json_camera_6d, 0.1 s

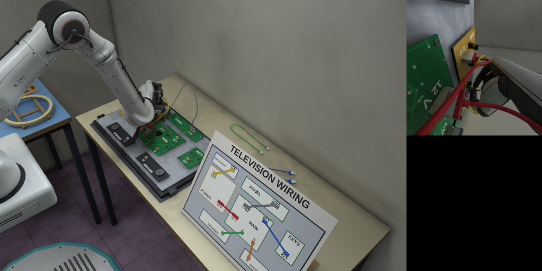R -160 -134 1515, 60 2 80, -64 -58 50, 0, tips 25 51 154, 26 84 154, 9 62 98, -14 58 88, -30 57 79. Base. Camera 967, 0 -74 -67
{"arm": {"position": [-0.160, -0.134, 1.515], "rotation": [-0.474, 0.811, 0.343, -0.640, -0.585, 0.498], "gripper": 0.000, "thumb": [0.025, 0.051, 0.154], "index": [0.026, 0.084, 0.154], "middle": [0.009, 0.062, 0.098], "ring": [-0.014, 0.058, 0.088], "little": [-0.030, 0.057, 0.079]}, "base": [0.000, 0.000, 0.000]}

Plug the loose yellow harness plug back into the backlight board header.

{"arm": {"position": [-0.159, -0.135, 1.517], "rotation": [-0.473, 0.812, 0.342, -0.642, -0.584, 0.497], "gripper": 0.000, "thumb": [0.025, 0.056, 0.152], "index": [0.026, 0.080, 0.153], "middle": [0.009, 0.062, 0.094], "ring": [-0.014, 0.058, 0.084], "little": [-0.030, 0.058, 0.076]}, "base": [0.000, 0.000, 0.000]}
